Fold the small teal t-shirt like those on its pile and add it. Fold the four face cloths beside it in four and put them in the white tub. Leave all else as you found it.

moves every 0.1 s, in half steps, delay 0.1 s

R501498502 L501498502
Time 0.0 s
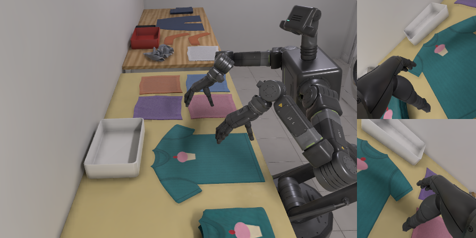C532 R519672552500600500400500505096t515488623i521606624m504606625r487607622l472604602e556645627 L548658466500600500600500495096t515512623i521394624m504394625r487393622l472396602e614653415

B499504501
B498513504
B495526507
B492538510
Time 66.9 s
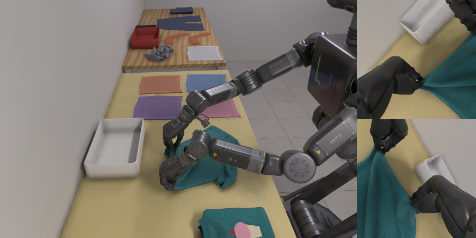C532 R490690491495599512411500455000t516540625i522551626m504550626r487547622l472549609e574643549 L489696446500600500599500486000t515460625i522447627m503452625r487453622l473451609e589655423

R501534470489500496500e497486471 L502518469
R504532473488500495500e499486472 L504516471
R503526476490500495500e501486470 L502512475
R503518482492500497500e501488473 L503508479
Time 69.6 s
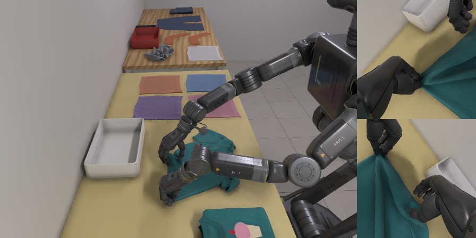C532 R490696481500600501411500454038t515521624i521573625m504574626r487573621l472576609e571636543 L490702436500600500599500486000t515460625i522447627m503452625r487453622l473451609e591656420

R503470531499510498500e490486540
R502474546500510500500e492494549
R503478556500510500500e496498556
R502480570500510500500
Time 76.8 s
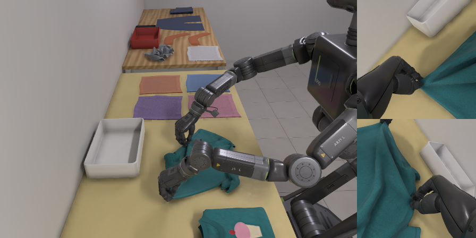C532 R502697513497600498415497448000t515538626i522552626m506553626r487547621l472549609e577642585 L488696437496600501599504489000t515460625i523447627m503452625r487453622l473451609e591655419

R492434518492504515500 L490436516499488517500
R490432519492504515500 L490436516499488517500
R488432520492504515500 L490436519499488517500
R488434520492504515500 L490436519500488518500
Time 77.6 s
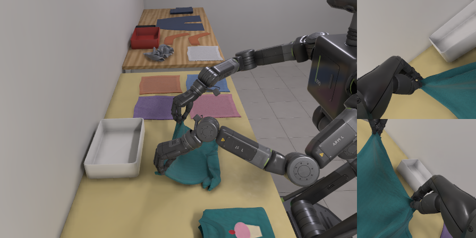C532 R497673520478597488415475454000t515538626i521552626m506553627r487547621l472549609e579635597 L483673443474597497597526504000t515459625i523446627m503452625r487453622l473451609e590656421

R483436523492504515500 L487436522499488517500
R484442521492502515500 L488442520500490516500
R486452520493502514500 L490448516499490514500
R487462516495502510500 L492458515499492511500
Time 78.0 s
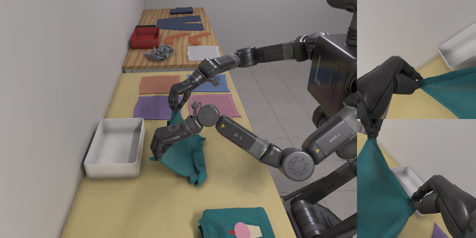C532 R492660525467593483417463458000t515538626i521552626m506553627r487547621l472549609e581633601 L479659448463593494592537513000t515459625i523446627m503452625r487453622l473451609e587654424

R491470511498502507500 L495468512499494508500
R495482507498502504500 L498482504
L501492502
R503498500 L503498500501500502500
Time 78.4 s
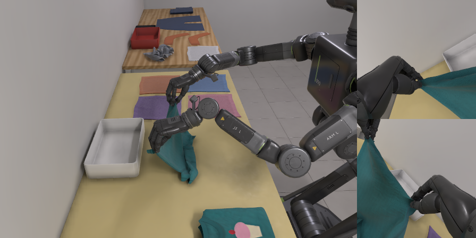C532 R490655527463591482418458460000t515538626i521552626m506553627r487547621l472549609e581632603 L478654450459591492589542516000t515459625i523446627m503452625r487453622l473451609e586653427

hold
L502498499
hold
hold
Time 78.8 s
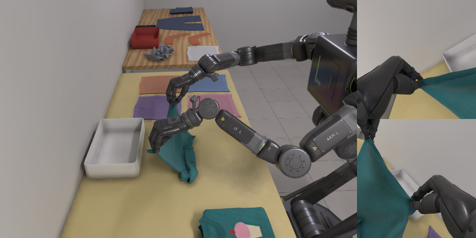C532 R490655527463591481418458460000t515538626i521552626m506553627r487547621l472549609e582632603 L478654450458591493589542516000t515459625i523446627m503452625r487453622l473451609e586653427

hold
hold
hold
hold
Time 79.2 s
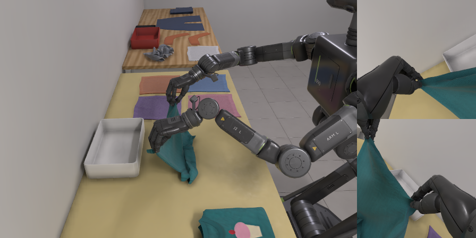C532 R490655527463591481418458460000t515538626i521552626m506553627r487547621l472549609e582632603 L478654450458591493589542516000t515459625i523446627m503452625r487453622l473451609e586653427

hold
hold
hold
hold
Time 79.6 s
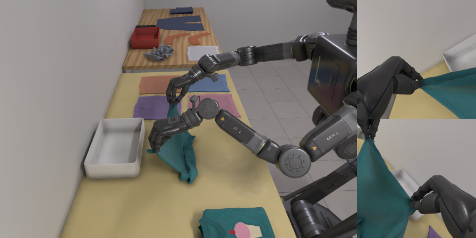C532 R490655527463591481418458460000t515538626i521552626m506553627r487547621l472549609e582632603 L478654450458591493589542516000t515459625i523446627m503452625r487453622l473451609e586653427

hold
hold
hold
hold
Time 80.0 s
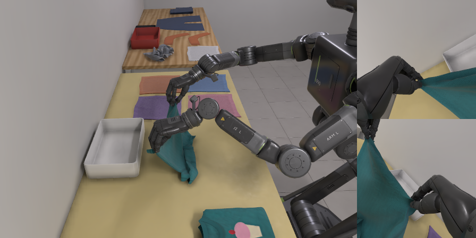C532 R490655527463591481418458460000t515538626i521552626m506553627r487547621l472549609e582632603 L478654450458591493589542516000t515459625i523446627m503452625r487453622l473451609e586653427

hold
hold
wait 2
R509506498 L510508499
R514516498 L517520499
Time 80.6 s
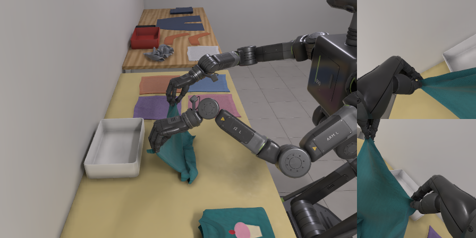C532 R490655527463591481418458460000t515538626i521552626m506553627r487547621l472549609e582632603 L478654450458591493589542516000t515459625i523446627m503452625r487453622l473451609e586653427

R526526499 L524532498
R531528500 L530534498
R537530500 L538532499
R541526499 L544530499500500497500
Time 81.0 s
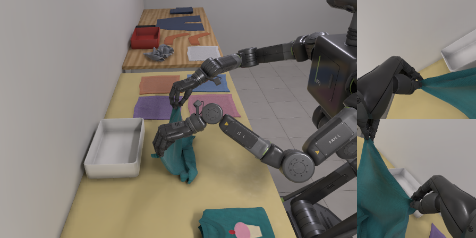C532 R494660527463591481418458460000t515538626i521552626m506553627r487547621l472549609e584635604 L482660450458591493589542516000t515459625i523446627m503452625r487453622l473451609e590657426

R547522499502500499500 L548524501502500496500
R552520500502498496500 L551520501502500496500
R555518503503500495500e521502522 L554518501500500494500
R557516502503500495500 L555518500500500494500
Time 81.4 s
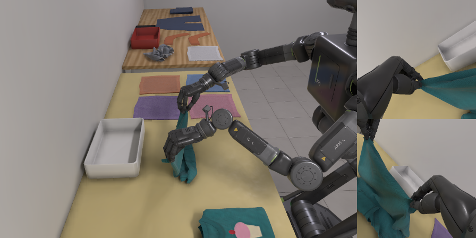C532 R503665527464591482418459460000t515538626i521552626m506553627r487547621l472549609e589639608 L491665450460591493590541516000t515459625i523446627m503452625r487453622l473451609e596663423

R554520501503500495500 L554520501502500493500
R550524500502500493500 L550524500502500493500e528516481
R547528499503500492500 L545526501501500492500
R547530499505500490500 L545530501502500490500
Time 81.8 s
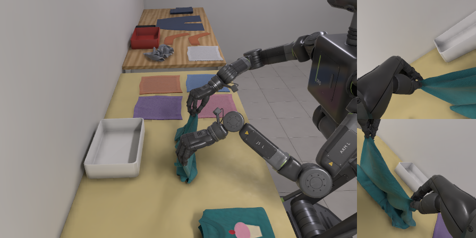C532 R514670527467593484416463459000t515538626i521552626m506553627r487547621l472549609e593640612 L502670450464593494592537517000t515459625i523446627m503452625r487453622l473451609e603667420

R545532501505500490500 L545532501502500490500
R544532502505500490500 L545532501502500490500
R543532500505498490500 L543534500501500489500
R543534500505500490500 L543534500501500489500
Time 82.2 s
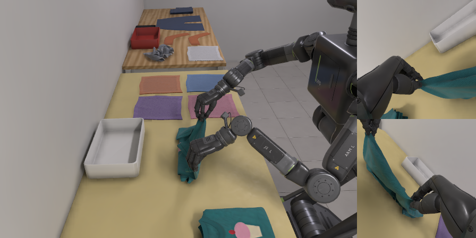C532 R522676528472595486415469458000t515538626i521552626m506553627r487547621l472549609e596642613 L510676451469595495593531517000t515459625i523446627m503452625r487453622l473451609e609671418

R543534500505500490500 L540534500501500489500
R543536500505500488500 L543536500502500487500
R541536499505500488500 L540536500502500487500
R540536497507500486500 L540536500504500486500
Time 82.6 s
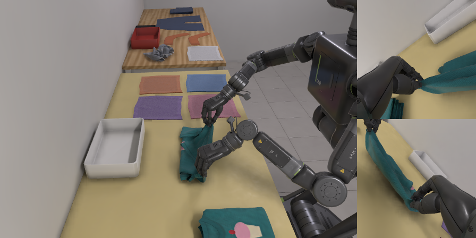C532 R530683528479597490413476457000t515538626i521552626m506553627r487547621l472549609e598644614 L518683451476597496596524517000t515459625i523446627m503452625r487453622l473451609e614673417

R538538499507500486500e503504500 L540538500503500485500
R537536500505498488500 L537536500503500485500
R535534501507500489500 L533534501501500486500
R531530500507500489500 L530530501502500487500
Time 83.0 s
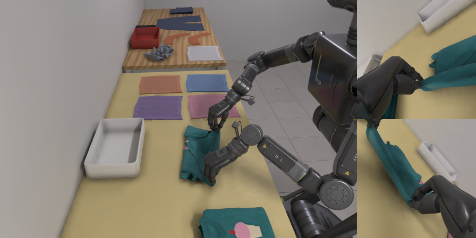C532 R539692528489599494411487456000t515538626i521552626m506553627r487547621l472549609e599646614 L527692451487599498598513518000t514459625i523446627m503452625r487453622l473451609e619675416

R524522498507500489500 L526524499502500487500
R518516500505500490500 L518516500502500490500
R510508499 L510508499
R504502502500500497500
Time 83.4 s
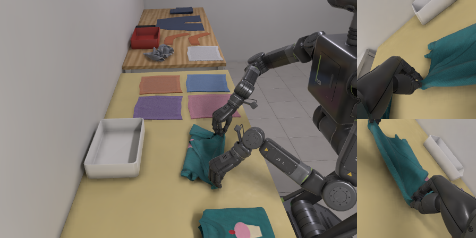C532 R544697528495600498410495456000t515538626i521552626m506553627r487547621l472549609e599647613 L532697451495600499598505518000t514459625i523446627m503452625r487453622l473451609e621676416

hold
R500498500
hold
hold
hold
